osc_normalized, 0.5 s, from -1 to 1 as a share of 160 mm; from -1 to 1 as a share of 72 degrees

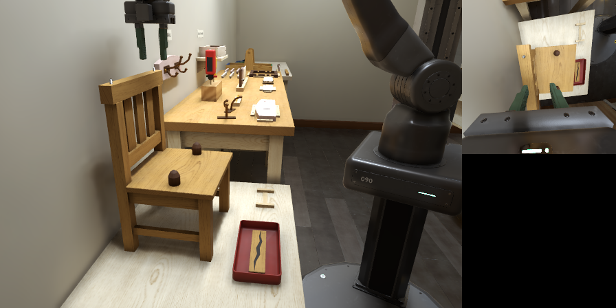R 357 -591 471, 1 0 -100, -41 91 0, 44. Base. Camera 942 35 531, -78 -51 -37, -55 83 1

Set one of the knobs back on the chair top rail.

[-0.338, 0.262, -0.419, 0.000, 0.000, 0.000, 0.20, 0.000, 0.000, 0.000]
